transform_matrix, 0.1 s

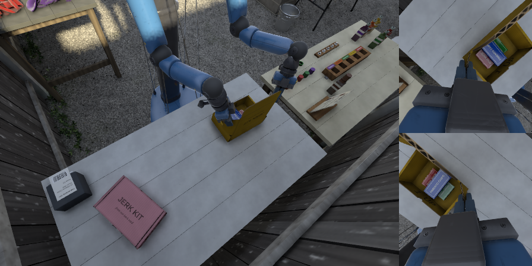R 608 -83 189, 35 32 -88, 73 -68 5, 6. L 626 191 189, 31 -36 -88, -81 -58 -5, 6. Base. Camera 827 -465 893, -32 31 -90, 57 82 8
right matrix: 0.579 0.735 0.354 0.608 0.665 -0.676 0.317 -0.083 0.472 0.052 -0.880 0.189; gripper: 0.006
left matrix: 0.493 -0.812 0.312 0.626 -0.729 -0.581 -0.361 0.191 0.474 -0.050 -0.879 0.189; gripper: 0.006
base: 0.000 0.000 0.000

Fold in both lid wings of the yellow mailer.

right matrix: 0.689 0.564 0.455 0.598 0.513 -0.823 0.244 -0.076 0.512 0.065 -0.857 0.187; gripper: 0.001
left matrix: 0.621 -0.661 0.421 0.615 -0.594 -0.747 -0.299 0.185 0.512 -0.065 -0.856 0.187; gripper: 0.000
